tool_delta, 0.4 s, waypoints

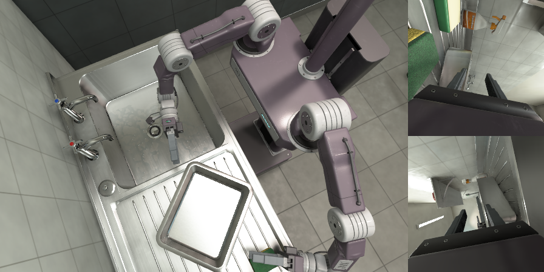R -109 966 194, 17 0 -99, 0 100 0, 54. L 163 965 -135, -99 0 12, 0 -100 0, 54. Camera 1090, 0 96 28, 100 0 0

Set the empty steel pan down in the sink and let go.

R512443470500499500500 L503558465500500500500
